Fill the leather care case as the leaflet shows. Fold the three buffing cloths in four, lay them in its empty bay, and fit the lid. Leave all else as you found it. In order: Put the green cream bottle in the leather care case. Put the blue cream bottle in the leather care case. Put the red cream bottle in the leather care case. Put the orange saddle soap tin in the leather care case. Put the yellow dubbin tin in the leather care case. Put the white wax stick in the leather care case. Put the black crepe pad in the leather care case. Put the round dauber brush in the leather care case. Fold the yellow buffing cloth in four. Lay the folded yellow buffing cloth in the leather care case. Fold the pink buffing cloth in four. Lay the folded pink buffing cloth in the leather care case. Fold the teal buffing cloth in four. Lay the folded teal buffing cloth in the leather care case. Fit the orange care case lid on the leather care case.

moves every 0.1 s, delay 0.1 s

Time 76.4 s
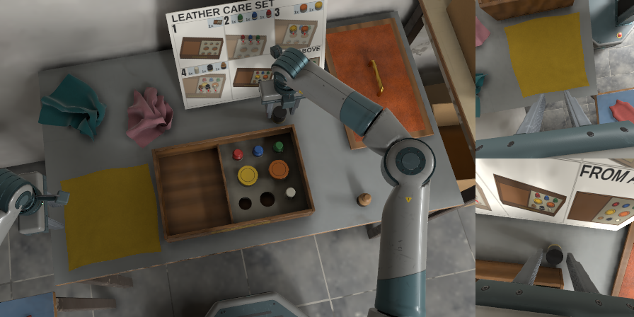C573 R535806377500600500599500517056e596732317 L393784298500600500517500401045e362734221

hold
hold
R501499499500500500493
hold
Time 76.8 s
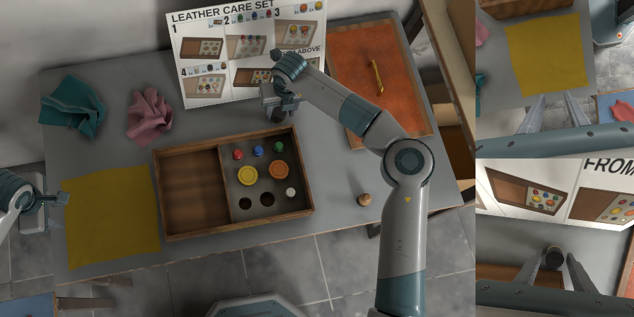C573 R535807377500600500599500517054e596733317 L393783298500600500517500401045e362734221

R501499499500500500493
hold
R501499499501500500493
hold
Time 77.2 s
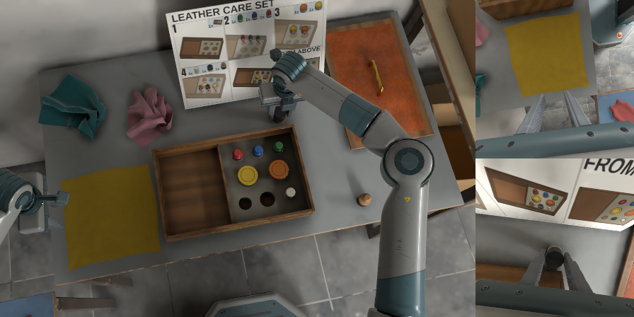C573 R535807377500600500599500517038e596733317 L393783298500600500517500401045e362734221

R501499499500500501493
hold
hold
R501499499500500500500
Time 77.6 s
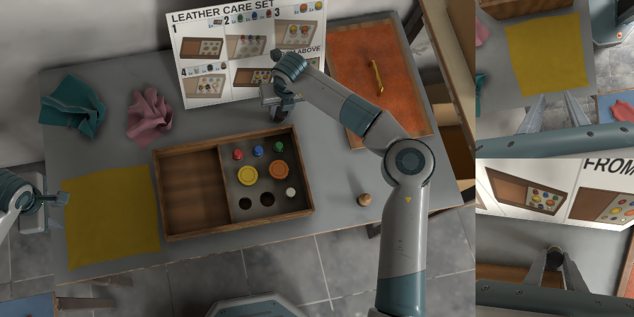C573 R535807377500600500599500517036e596733317 L393783298500600500517500401045e362734221

R501499499500500500493
R501499499500500500504
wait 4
R501489499
R501478499
R501461499e494479497
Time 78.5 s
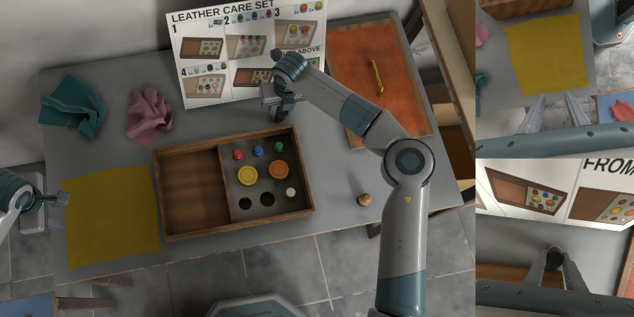C573 R536807377500600500599500517035e596732316 L393783298500600500517500401045e362734221

R501450497
R499448491
R498455482
R496470467
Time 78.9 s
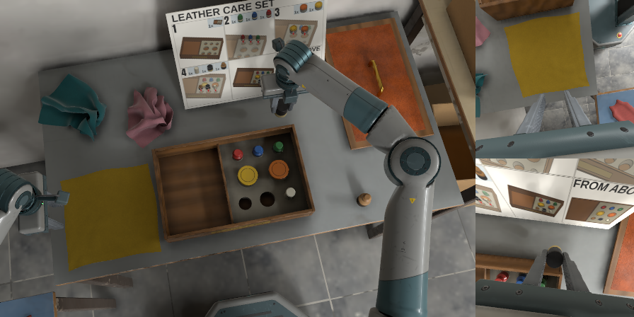C573 R535792376500600500599500517035e596724315 L393783298500600500517500401045e362734221

R494483455
R492492445
R491497440e522488491
R491499438
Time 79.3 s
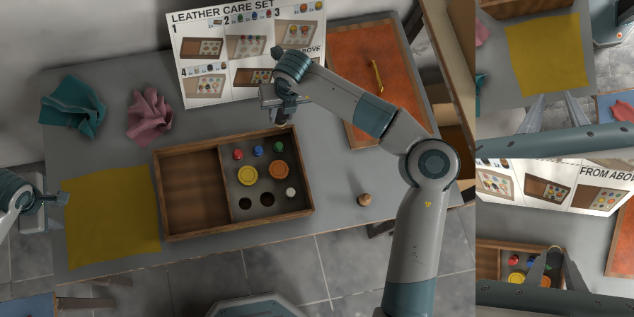C573 R533785361500600501599500517035e605717311 L393783298500600500517500401045e362734221

R490500437499500500500
R491499437
R490499438
R491500438e506491495
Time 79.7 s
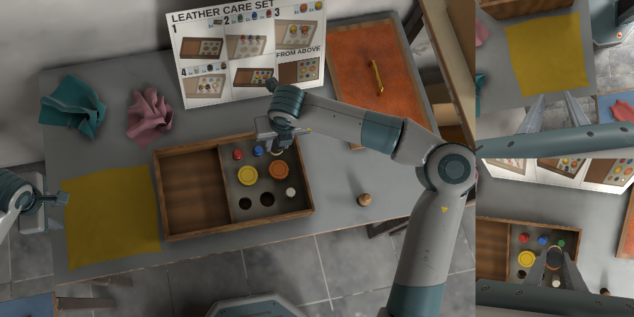C573 R530784340500600501599499517035e610713309 L393783298500600500517500401045e362734221

R491501439e503490495
R491506444e500492497
R493514452
R495525467
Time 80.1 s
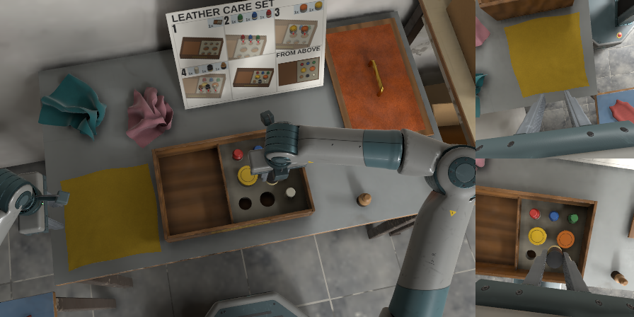C573 R527785323500600501599499517035e611710307 L393783298500600500517500401045e362734221

R498534481
R499534492
R501528497
R500517499
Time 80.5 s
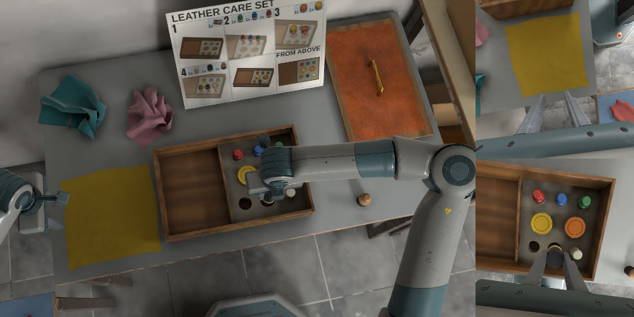C573 R526795315501600500599499517035e610714309 L393783298500600500517500401045e362734221

hold
R501502499
hold
hold
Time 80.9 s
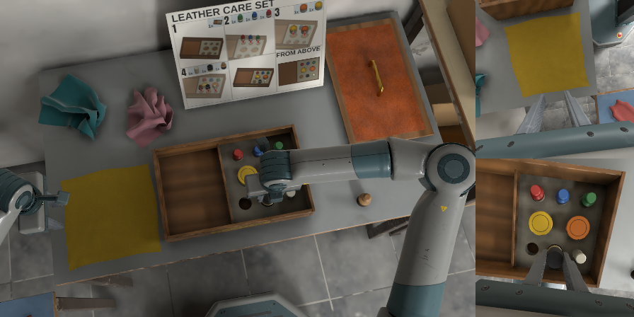C573 R526799314500600500599500517035e609717310 L393783298500600500517500401045e362734221

R502502499
R502504499
R502507499
R501507499e498504502
R501508499e497504502
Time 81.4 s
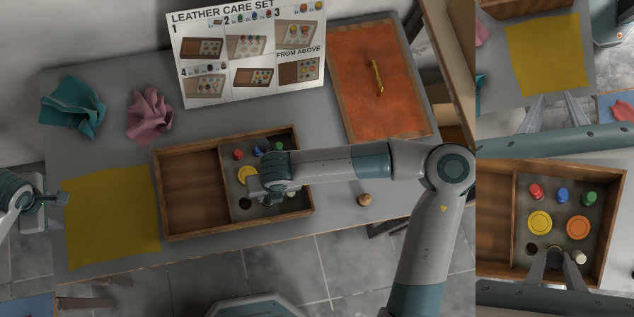C573 R526801314500600500599500517035e610717310 L393783298500600500517500401045e362734221

R500509499e498503502
R501509499
R501508499
R501506499
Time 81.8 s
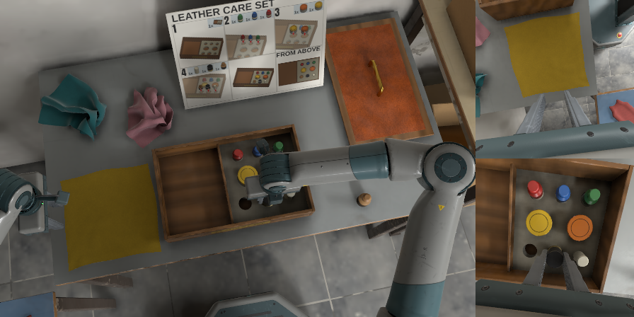C573 R526804314500600500599500517035e609718311 L393783298500600500517500401045e362734221

R501504499
hold
R501501500
hold
hold
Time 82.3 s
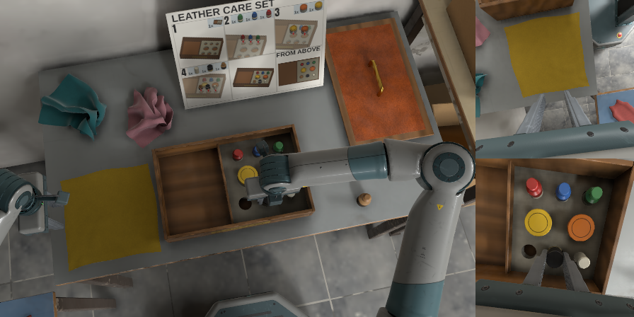C573 R526806314500600500599500517035e609719311 L393783298500600500517500401045e362734221

R501501500500500500516
hold
hold
R501499499
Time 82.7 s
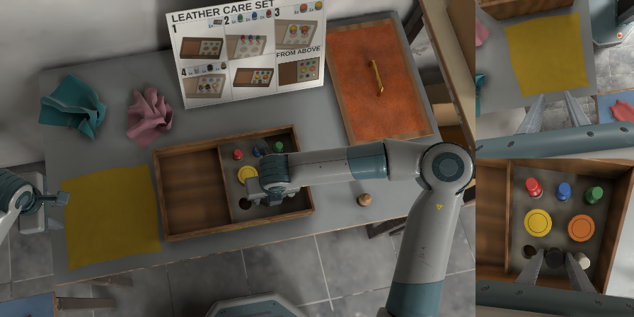C573 R526806315501600500599499517051e609720311 L393784298500600500517500401045e362734221

hold
hold
hold
R501489499
R501477499
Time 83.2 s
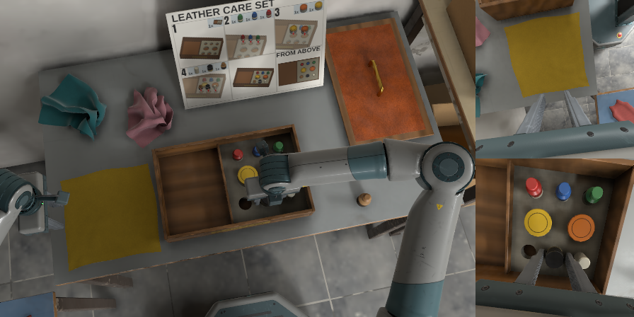C573 R526806314501600500599499517051e609719311 L393783298500600500517500401045e362734221

R502461499
R506452499
R518456499e518479486
R531467499500500500497e531487484
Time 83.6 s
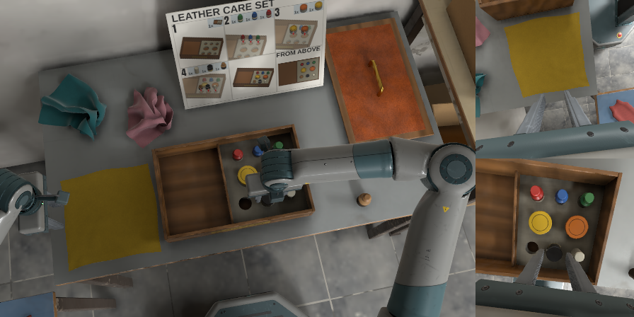C573 R527796314500600500599500517051e610714309 L393783298500600500517500401045e362734221

R546482499500500500497e544496481
R556492498e552505479
R562497498e556510476
R564499498e556512473
